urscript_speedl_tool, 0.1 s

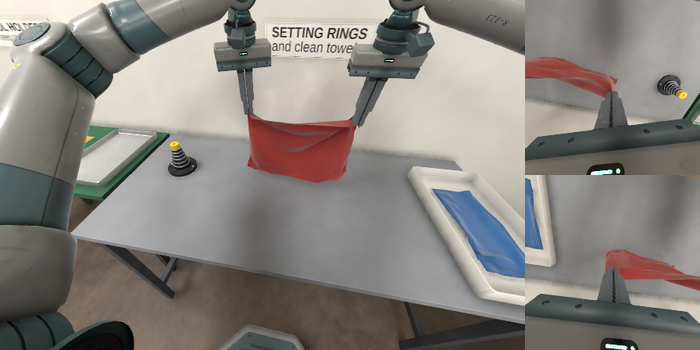R 257 230 461, 3 99 14, -98 0 18, 2. L -43 231 536, 3 99 14, -98 5 -17, 3. Base. Camera 1350, 0 68 73, 100 0 0

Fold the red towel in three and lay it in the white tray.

speedl(in_tool([0.000, 0.000, 0.000, 0.00, 0.00, 0.00]), a=5) # right
rq_move(255) # right
speedl(in_tool([0.000, 0.000, 0.000, 0.00, 0.00, 0.00]), a=5) # left
rq_move(246) # left
set_base([0.000, 0.000, 0.00])
